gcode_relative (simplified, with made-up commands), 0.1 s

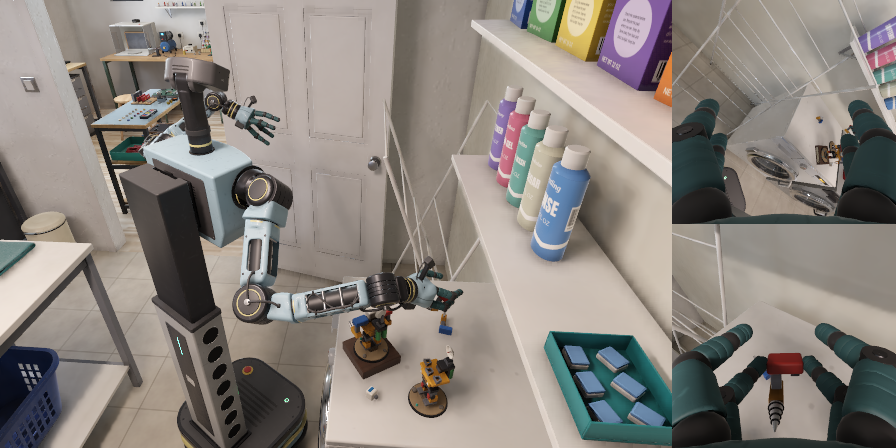R 242 -671 234, 85 -32 -42, -36 -93 -1, 55, tips 19 -36 131, 19 35 131, -19 25 134, -19 -24 133. L 442 148 413, 45 -75 -49, -31 -65 70, 112, tips 19 66 131, 19 -66 131, -19 -66 131, -19 66 131. Base. Camera -555 -969 958, 65 53 -54, 63 -78 -1

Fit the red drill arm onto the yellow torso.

T1 G91 G1 X-21.1 Y-2.9 Z-1.0 A-1.8 B-4.1 C-2.0 S55.3
